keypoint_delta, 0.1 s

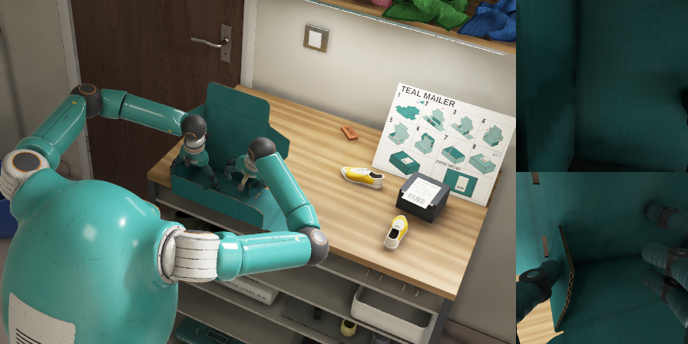R 32 1311 1526, -18 86 48, -92 -32 24, 65, tips 0 -42 146, 12 40 146, -12 40 147. L -115 1355 1583, 0 97 25, 89 12 -45, 126, tips 0 75 145, 12 -74 147, -12 -73 147. Base. Camera 2261, 4 64 77, 100 -6 0

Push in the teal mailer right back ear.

R485501523499500499499500499t500500500i500500500m500500500 L505511498489505505489492503t500498501i500500500m500499500 B500500500
